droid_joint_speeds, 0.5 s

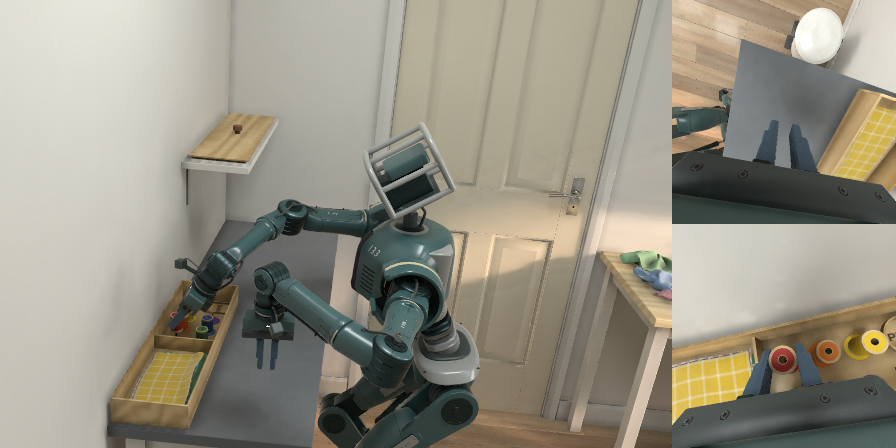R joints 99 -11 -108 53 -105 68 76, 624 94 848, 57 -4 -82, -8 -100 0, 31. L joints 103 78 -85 115 -80 105 -51, 369 366 914, 0 1 -100, 100 1 0, 17. Torso joints 246. Base. Camera 314 1636 1752, -5 -93 -36, -100 2 9

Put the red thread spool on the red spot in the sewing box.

[-0.03, -0.01, -0.02, -0.02, -0.02, -0.02, 0.01, 1.00, 0.00, 0.00, 0.00, 0.00, 0.00, 0.00, 0.00, 0.85, 0.000, 0.000, 0.000, 0.000]
